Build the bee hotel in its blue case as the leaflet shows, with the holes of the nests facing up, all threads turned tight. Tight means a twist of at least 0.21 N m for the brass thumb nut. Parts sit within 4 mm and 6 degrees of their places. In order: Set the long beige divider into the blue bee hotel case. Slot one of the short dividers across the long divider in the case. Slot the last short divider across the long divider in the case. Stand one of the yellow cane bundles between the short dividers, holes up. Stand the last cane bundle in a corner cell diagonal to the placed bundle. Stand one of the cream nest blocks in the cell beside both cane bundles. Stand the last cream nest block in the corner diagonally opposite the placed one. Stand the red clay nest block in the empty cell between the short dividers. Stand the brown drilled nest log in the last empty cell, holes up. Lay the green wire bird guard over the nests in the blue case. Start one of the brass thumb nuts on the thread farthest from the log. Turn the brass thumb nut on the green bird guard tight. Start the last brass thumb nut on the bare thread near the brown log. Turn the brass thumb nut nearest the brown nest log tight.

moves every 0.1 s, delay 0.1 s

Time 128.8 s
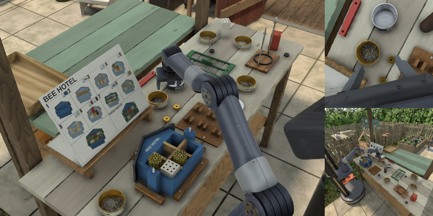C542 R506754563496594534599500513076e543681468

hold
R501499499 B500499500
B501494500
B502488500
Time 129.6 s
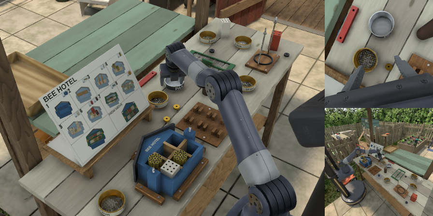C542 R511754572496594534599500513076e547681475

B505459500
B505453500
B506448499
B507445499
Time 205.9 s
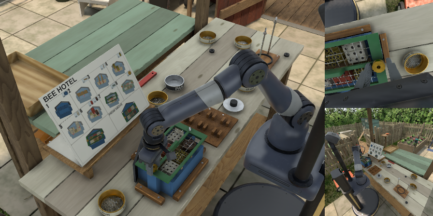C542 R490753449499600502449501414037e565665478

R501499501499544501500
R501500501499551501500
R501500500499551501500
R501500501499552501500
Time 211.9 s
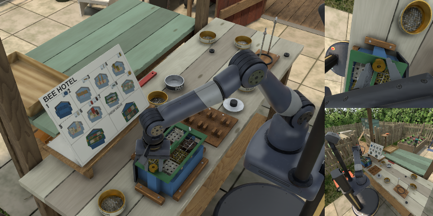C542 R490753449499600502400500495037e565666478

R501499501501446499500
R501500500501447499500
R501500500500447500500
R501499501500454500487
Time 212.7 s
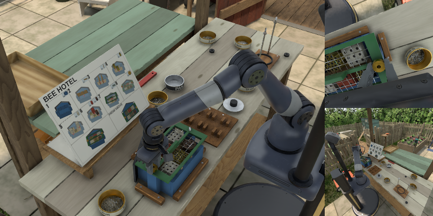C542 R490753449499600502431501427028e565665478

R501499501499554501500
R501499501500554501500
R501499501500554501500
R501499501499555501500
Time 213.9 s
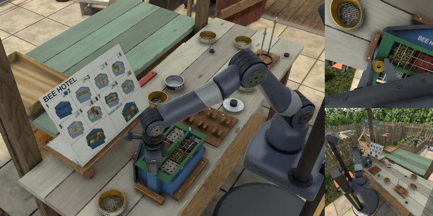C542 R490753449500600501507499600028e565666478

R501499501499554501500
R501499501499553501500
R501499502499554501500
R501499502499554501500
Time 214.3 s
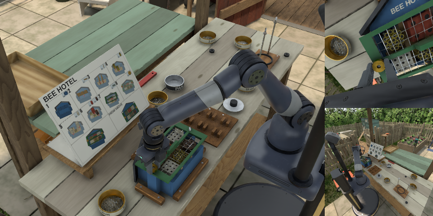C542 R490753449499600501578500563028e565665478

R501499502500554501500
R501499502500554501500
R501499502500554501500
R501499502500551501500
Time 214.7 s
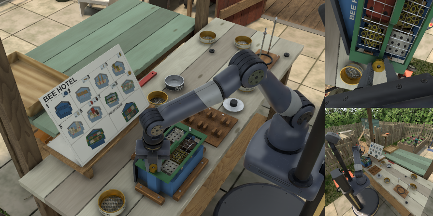C542 R490753449499600501599501486028e565665478

R501499502500538501500
R501499502500526501500
R501499502501519501500
R501499502501518501500
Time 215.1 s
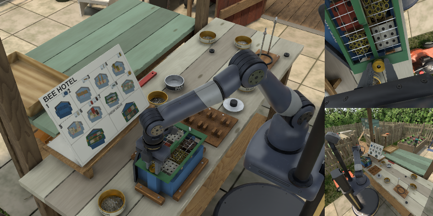C542 R490753449499600501578501438028e565665478

R501499502500518501500
R501499502500516501500
R501499502501510500500
hold
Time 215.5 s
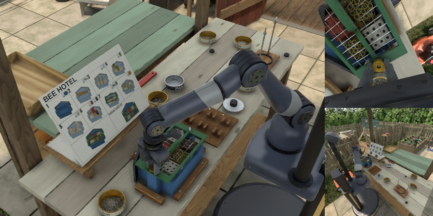C542 R490753449499600501561502420028e565665478

hold
R501499502501477500510
R501499502501454500500
R501499501501446500500
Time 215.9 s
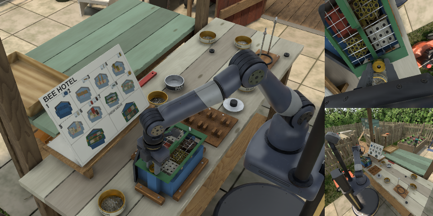C542 R490753449499600501576502435034e565665478

R501499500501446500500
R501499500501447500500
R501499500500447499500
R501499500500447499500
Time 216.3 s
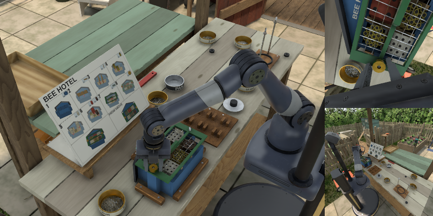C542 R490753449498600501599502511038e565665478

R501500501501446500500
R501499501501446500500
R501499500500446499500
R501499500500446499500
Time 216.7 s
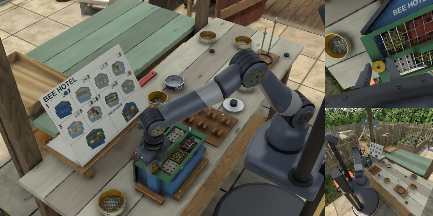C542 R490753449498600501560500580038e565665478

R501499501500447500500
R501499501501447500500
R501499501501446500500
R501500500500447499500
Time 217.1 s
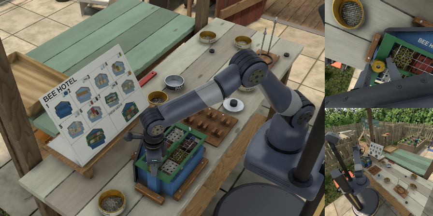C542 R490753449499600501482499598038e565665479

R501499500500447499500
R501499501501446500500
R502499501501446500500
R502500500501446500500
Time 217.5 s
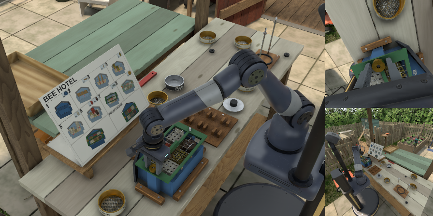C542 R490753449499600501416499555038e565665479

R501500500500446500500
R501499501500447499500
R501499501501448499500
R501499501501447500500
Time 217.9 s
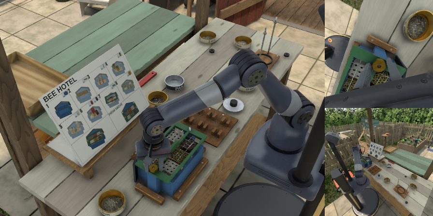C542 R490753449500600501403500477038e565665478

R501499501500446500500
R501499501500446500500
R500500500501446500500
R501499500501447500500
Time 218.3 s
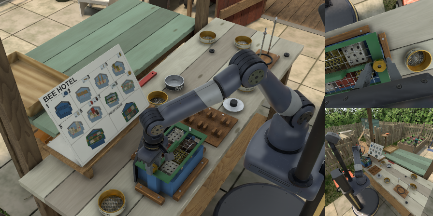C542 R490753449499600501450501413038e565665478

R501499501500454499487
R501499501500491500500
R501500501500531501500
R501500501500551501500
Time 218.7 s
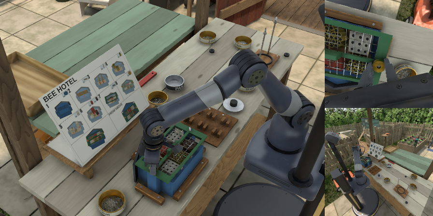C542 R490753449499600502483502402028e565665478

R501500501499554500500
R501499501499554500500
R501499502500554501500
R501499502500553501500
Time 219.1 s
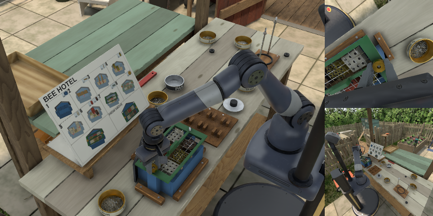C542 R490753449500600501417501444028e565666478

R501499502499554501500
R501499502499554501500
R501499502500554500500
R501499502500554500500
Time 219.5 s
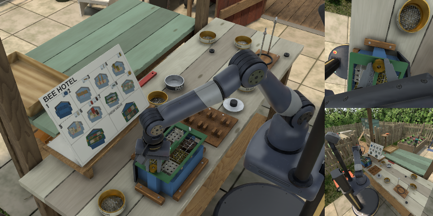C542 R490753449500600501402499522028e565665478

R501499502500554501500
R501499501500554501500
R502499501499554501500
R502499501499553501500
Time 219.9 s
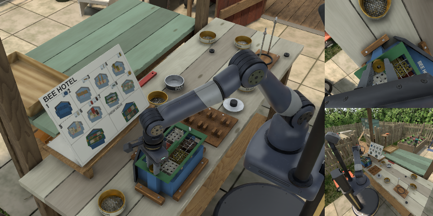C542 R490753449499600501449499586028e565665478

R502499501499554500500
R502499501499554500500
R501499501499554500500
R501499501499554500500
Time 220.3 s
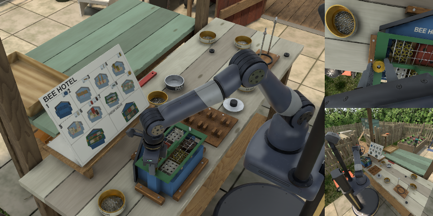C542 R490753449499600501528500596028e565665479

R501499501499554501500
R501499501499553501500
R501499501499553501500
R501499501499554501500
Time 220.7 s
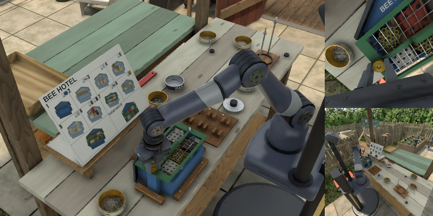C542 R490753449499600501589501545028e565665478

R501499501500553501500
R501499501500554501500
R501499501500553501500
R501499501500553501500
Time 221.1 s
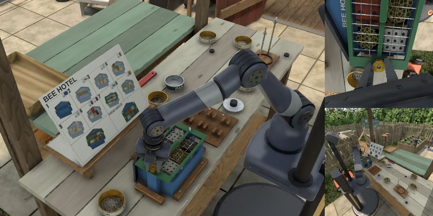C542 R490753449499600502594501466028e565665478

R501499501500550501500
R501499501500531501500
R501499501500511501500
hold
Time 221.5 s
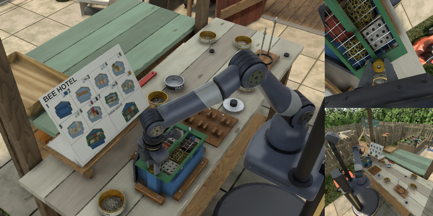C542 R490753449500600502560502420028e565666478

hold
R501499501500477500510
R501499501500455500500
R501499501500447500500
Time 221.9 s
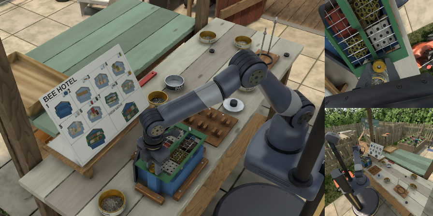C542 R490753449499600501577501436037e565665478

R501499500500447500500
R501499500500446500500
R501500500500446499500
R501500500500446499500
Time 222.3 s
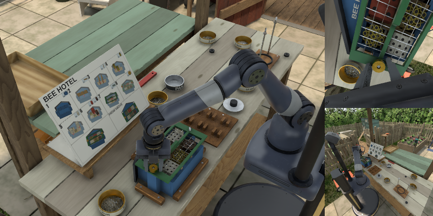C542 R490753449499600501599501512038e565665479

R501499501500446500500
R501499501500446500500
R501499501501446499500
R501499500501447499500
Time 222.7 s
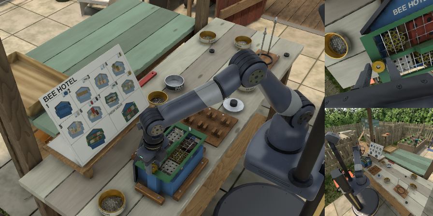C542 R490753449500600501559500581038e565665479

R501499500500447499500
R501500501500447499500
R501500501500447500500
R501499500500447500500
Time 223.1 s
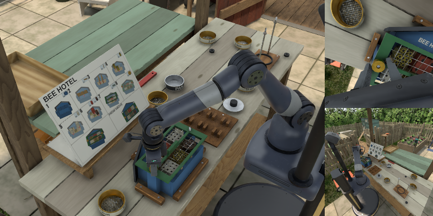C542 R490753449500600501482499598038e564666478

R501498500500446499500
R501499501500446499500
R501500501500447499500
R501499501500447500500
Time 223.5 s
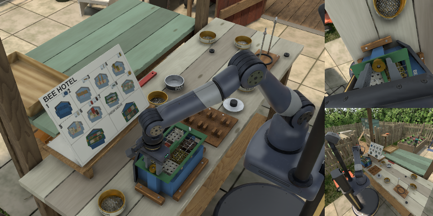C542 R490753449501600501416500554038e564666478

R501499501500447500500
R501499501501446500500
R501500500501446499500
R501499500500446499500
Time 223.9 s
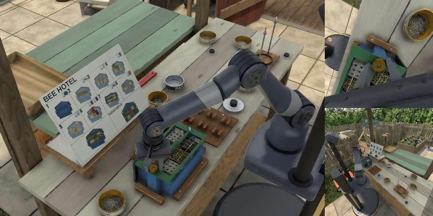C542 R490753449500600503403501476038e564666478

R501499501500447500500
R501499501500447500500
R501499500500447499500
R500499500500447499500
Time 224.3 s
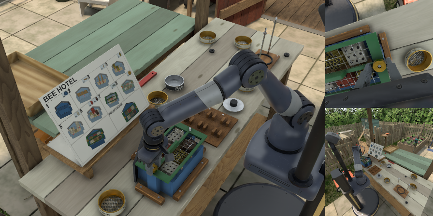C542 R490753449499600502450502413038e565666478

R501499501500453500483
R501500501500491500500
R501499501500530500500
R500499502500547501500
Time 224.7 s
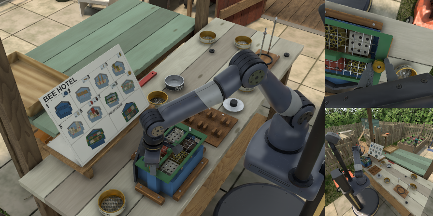C542 R490753449499600502484502401028e565666478

R500499502500552501500
R501499502500552501500
R501499502500552501500
R501499502500552501500
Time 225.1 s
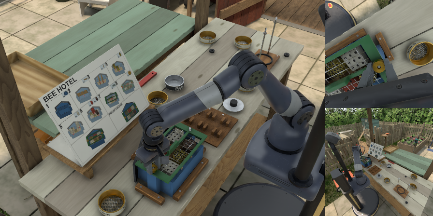C542 R490753449500600502420501440027e565666478

R501499502500552501500
R501499502500552501500
R501499502500552501500
R501499502501552502500
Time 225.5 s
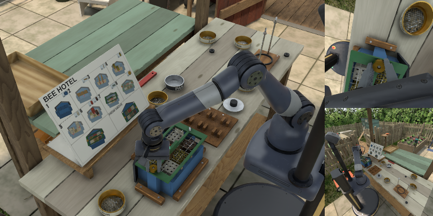C542 R490753449501600502401501513027e564666478

R502499502501552502500
R502499502500552501500
R502499502500552501500
R502499502500551501500
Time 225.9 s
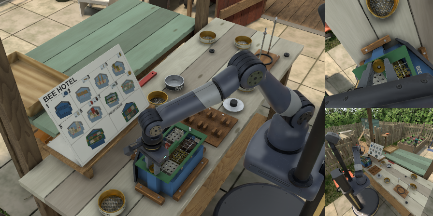C542 R490753449501600501438500579027e564666478

R502499502500552501500
R502499502500552501500
R502499502500552501500
R502499501500552501500
